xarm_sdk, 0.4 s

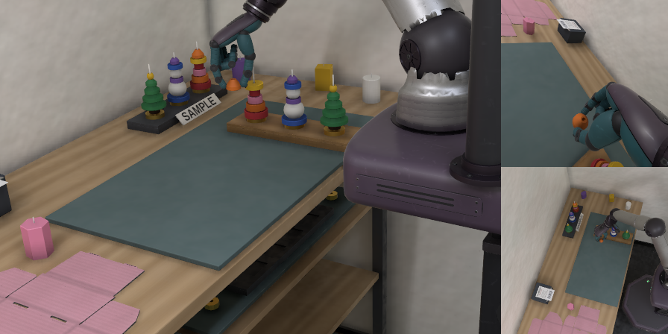R 549 -168 1000, -10 14 -98, 82 57 0, 14, tips 15 26 124, 15 66 125, 6 43 68, -10 41 60, -22 40 54. Base. Camera -330 1080 1504, 51 -75 -41, -84 -54 -7
arm.set_servo_cartesian([549.0, -168.4, 1000.2, -180.0, -10.0, 124.6])
arm.set_gripper_position(120)
arm.move_thumb(15.0, 26.3, 124.0)
arm.move_index(14.8, 66.2, 125.2)
arm.move_middle(6.4, 43.5, 67.6)
arm.move_ring(-9.8, 41.1, 60.4)
arm.move_little(-21.5, 40.3, 54.4)
base.move(0.0, 0.0, 0.0)

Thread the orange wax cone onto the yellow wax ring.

arm.set_servo_cartesian([575.7, -269.2, 1016.4, -179.9, -9.9, 124.5])
arm.set_gripper_position(0)
arm.move_thumb(15.1, 30.5, 123.1)
arm.move_index(15.1, 62.2, 124.3)
arm.move_middle(6.3, 44.4, 67.0)
arm.move_ring(-9.9, 41.2, 60.6)
arm.move_little(-21.2, 40.3, 54.4)
base.move(-0.1, 0.0, 0.0)
